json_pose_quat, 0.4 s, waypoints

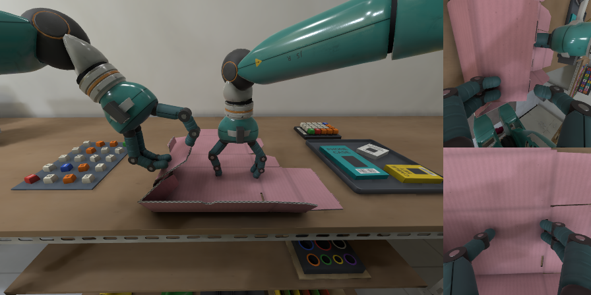R 548 -38 19, 1 -1 -100, 2 -100 1, 76, tips 0 -46 145, 12 45 146, -12 48 146. L 471 79 112, 0 -63 -78, 0 -78 63, 49, tips 0 34 131, 12 -32 132, -12 -32 132. Base. Head 0 28. Camera 197 0 272, 88 0 -47, 0 -100 0
{"right": {"position": [0.548, -0.038, 0.019], "rotation": [0.006, 1.000, 0.008, 0.006], "gripper": 0.076, "thumb": [0.000, -0.046, 0.145], "index": [0.012, 0.045, 0.146], "middle": [-0.012, 0.048, 0.146]}, "left": {"position": [0.471, 0.079, 0.112], "rotation": [0.334, 0.942, 0.001, 0.000], "gripper": 0.049, "thumb": [0.000, 0.034, 0.131], "index": [0.012, -0.032, 0.132], "middle": [-0.012, -0.032, 0.132]}, "base": [0.000, 0.000, 0.000], "head": [0.002, 0.489]}

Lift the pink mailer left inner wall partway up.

{"right": {"position": [0.547, -0.040, 0.002], "rotation": [0.013, 1.000, 0.008, 0.003], "thumb": [0.000, -0.047, 0.146], "index": [0.012, 0.046, 0.147], "middle": [-0.012, 0.046, 0.147]}, "left": {"position": [0.472, 0.140, 0.117], "rotation": [0.330, 0.944, 0.001, 0.000], "gripper": 0.050, "thumb": [0.000, 0.035, 0.132], "index": [0.012, -0.033, 0.133], "middle": [-0.012, -0.033, 0.133]}}
